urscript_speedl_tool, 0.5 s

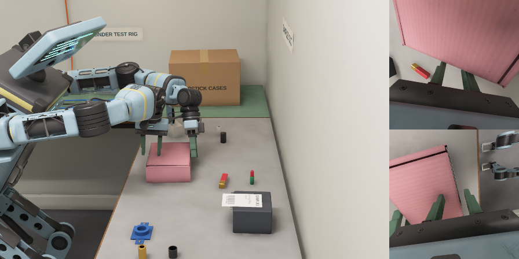R -170 740 1705, -8 100 1, -100 -8 2, 44. L -18 771 1743, 6 90 -42, 6 42 91, 35. Base. Camera 818, -1 36 93, 100 2 0

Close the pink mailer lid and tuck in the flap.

speedl(in_tool([0.001, -0.002, 0.006, -0.03, 0.00, 0.00]), a=5) # right
rq_move(153) # right
speedl(in_tool([0.000, 0.000, 0.000, 0.00, 0.00, 0.00]), a=5) # left
rq_move(175) # left
set_base([0.000, 0.000, 0.000])
